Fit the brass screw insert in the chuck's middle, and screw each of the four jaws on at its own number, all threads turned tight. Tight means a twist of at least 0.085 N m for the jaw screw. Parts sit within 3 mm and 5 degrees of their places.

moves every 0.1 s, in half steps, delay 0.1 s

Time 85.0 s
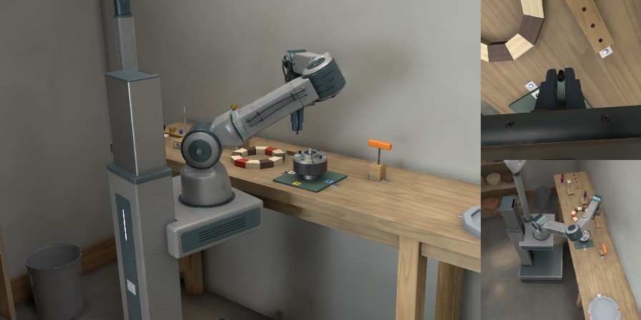C519 R543649756501600500598499518009e551585665

R505478374499578502500e446462371
R505480374497578501500e434464375
R504484375498576499500e423468381
R504494386498572499500e422476394
R503522418499552502500
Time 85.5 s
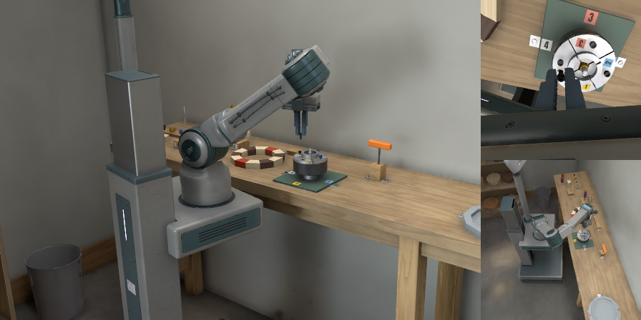C519 R543644723501600500586500449009e532577633

R502546456499528502500
R502546484
R500532496500502500500
R498518499
R499512502
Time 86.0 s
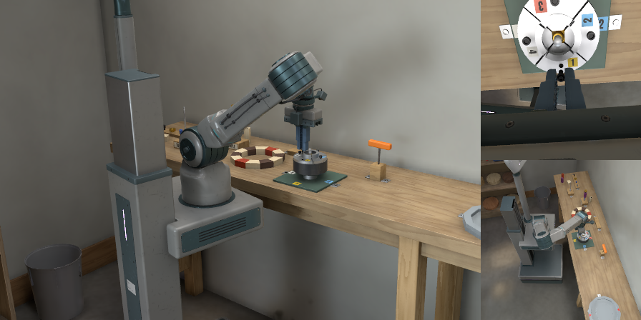C519 R543653714499600500574500433009e530578629

hold
hold
hold
R501506498
R501514498
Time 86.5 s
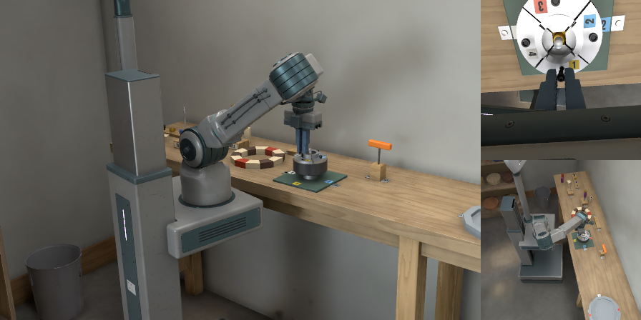C519 R543655714500600500574500433009e530578629

R501518498
R500516500
R500514500
R500514500
hold
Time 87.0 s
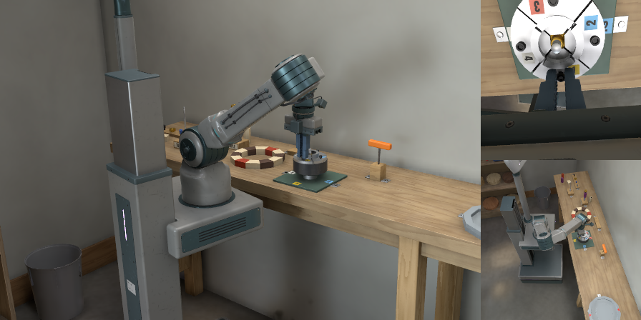C519 R543659714500600500574500433009e532579629

hold
R500502500500500500511
hold
hold
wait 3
R500482500
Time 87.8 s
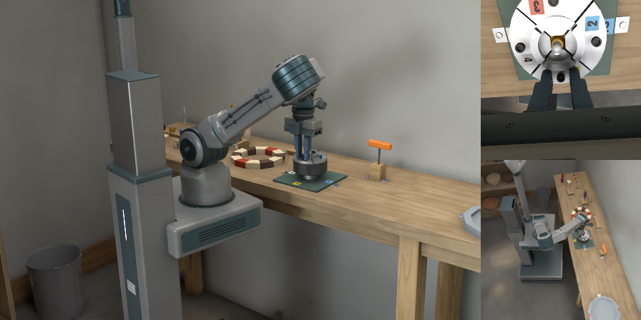C519 R543659714500600500575500433020e532579629

R503460499
R509434499500494500500e486490493
R521416501500486500500e490496492
R546414502500466500500e509510499
R571428505500446500500e531526509
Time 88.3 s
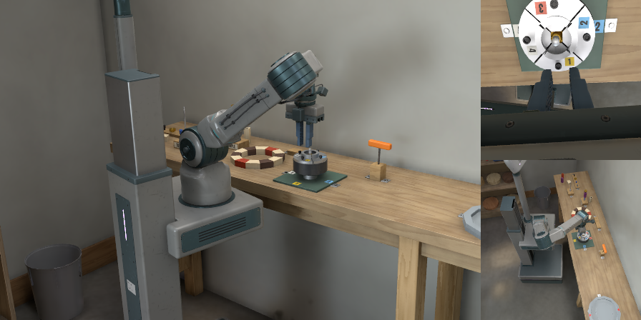C519 R546644714500600500580500439020e530578628

R587456507500434500500e547542518
R593482507500428500500e554552522
R595496508500426500500e554554527
R595502508500428500500e551552530
R593504507501428498500e544544531
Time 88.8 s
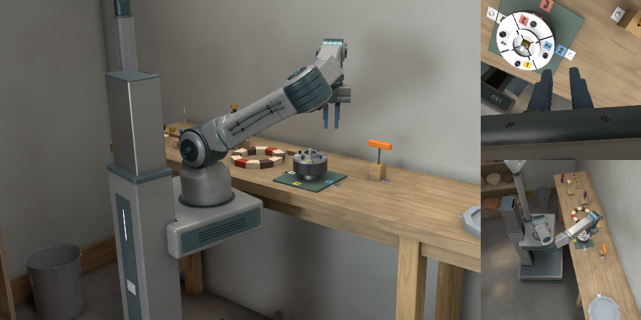C519 R572635715499600500600501504020e543591634

R593504507501428498500e530520535
R593504507501428498500e525510541
R593506507501428498500e520502544
R583522506501436498500e522514538
R566538506501448498500
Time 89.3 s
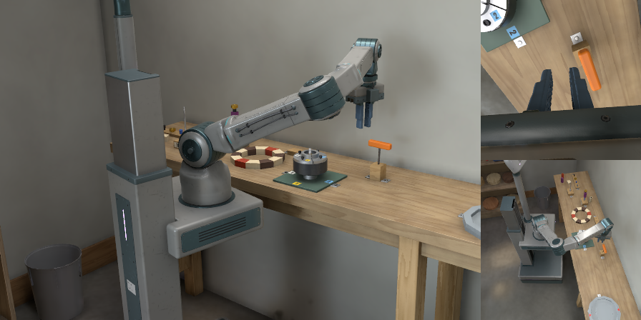C519 R595636716500600500581500559020e550595644

R541544505500468500500
R516538502500486500500
R502522501
hold
hold
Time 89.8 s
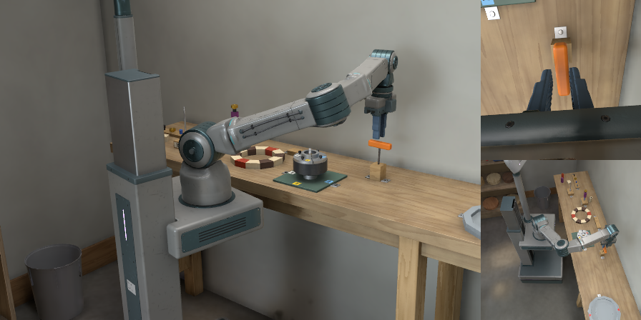C519 R602644717499600500567500574020e553601645

hold
R503514499502500501514
R505530498501500503500
R504544500
R499552502
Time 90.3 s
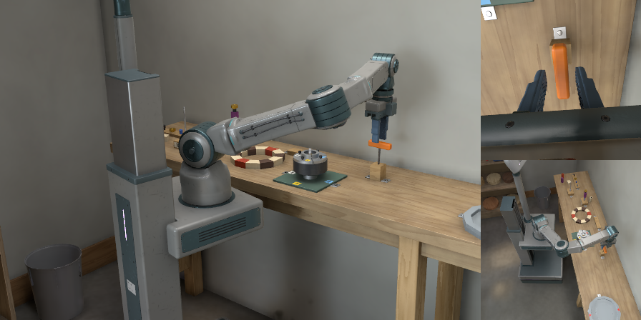C519 R603649717499600501567501574034e554603645

R497556501
R498554499
R499544502e507528494
R497532501
hold
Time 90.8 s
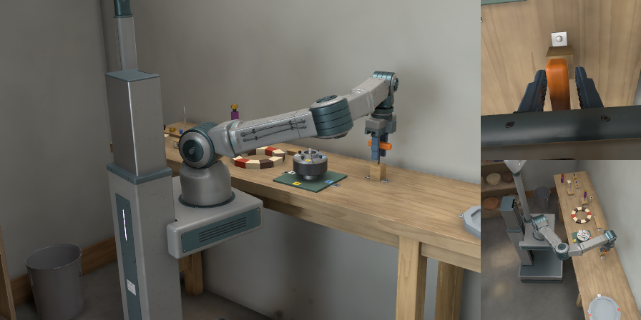C519 R602662717498600501567501574034e556610643

R500504500
hold
hold
R500500500502500501466
hold
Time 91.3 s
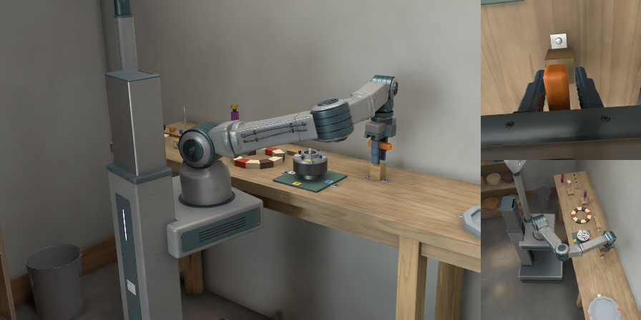C519 R602663717498600501567500574017e556610643

hold
hold
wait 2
R500478500
R500456500
R501432498
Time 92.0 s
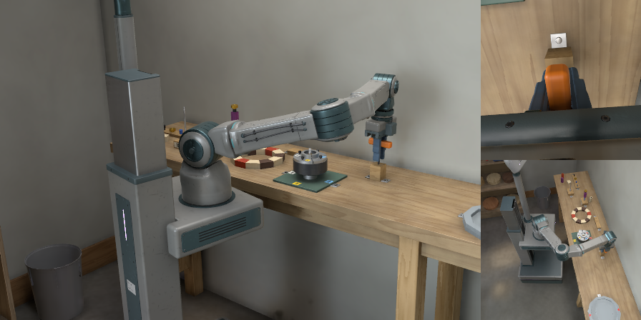C519 R602659717498600502567500574017e555608643

R503418499
R498408499498498499500e491462514
R485412499498490499500e488464508
R451432494500466500500e474454484
R412454490503442499500e463452461
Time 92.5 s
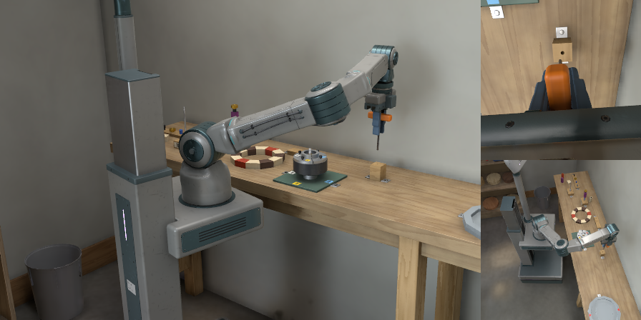C519 R598638717499600501558500581017e551597644

R386476491503426499500
R378492490500418500500
R375500492500416500500
R379502491502420501500e472492460
R402514493500436500500e478492468
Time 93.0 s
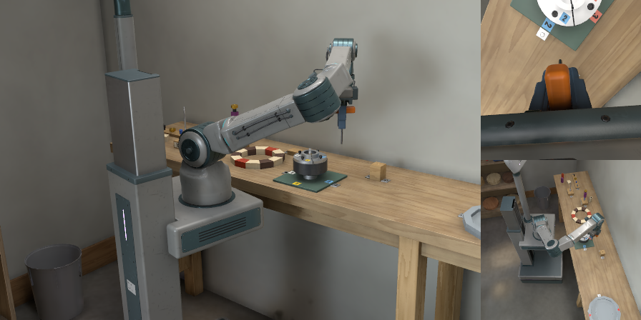C519 R564635715500600500484500599017e543593631

R429526495500454500500e493508480
R464532499501476503500e502518488
R487528500501492503500
R498520499
R500512500
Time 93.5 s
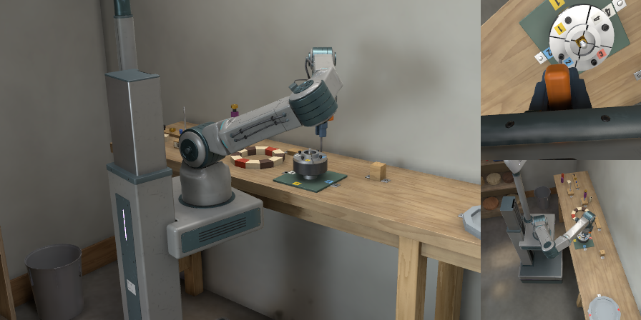C519 R557642714500600500469500595017e542595628

hold
hold
R500500500
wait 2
R499502502
R499502504
R499502504
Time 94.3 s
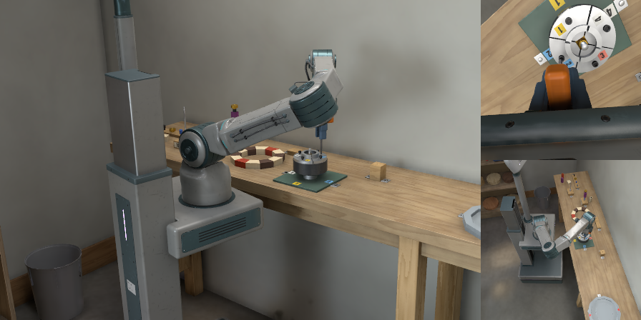C519 R557643715500600500469500595017e542596628

R497504501
R498506499
R501506498
R500506500
R500506500500508500500
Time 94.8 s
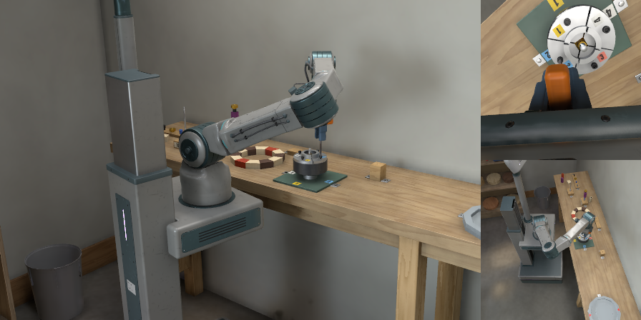C519 R557644715500600500469500595017e543596628

R500504500498546499500
R499502502498586499500
R499502502498606499500e471446504
R501500503500610500500
R502500501500610500500
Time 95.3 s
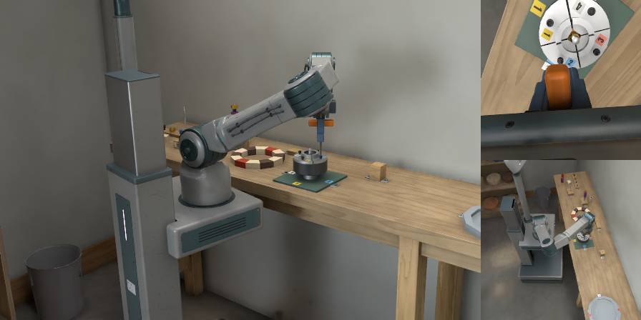C519 R557645715500600500531500595017e536585630

R502500501498610499500
R502500501497612501500
R502500501497612501500
R503500499498610499500e459444525
R503500499498610499500
